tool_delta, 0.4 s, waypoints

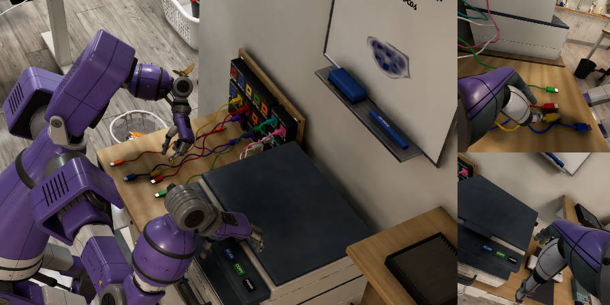R 54 1216 917, 0 100 0, 92 0 38, 96, tips 15 -12 123, 21 106 124, 4 106 125, -13 107 122. L -126 1609 1582, -52 74 -41, -69 -8 72, 8, tips 15 -31 125, 15 -63 125, 7 -43 74, -10 -40 67. Base. Camera 1675, 3 71 70, 100 -4 0

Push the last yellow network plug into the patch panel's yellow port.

R499500501500500500500 L491501526504496509500t500500500i500500500m500500500r500500500 B500500500
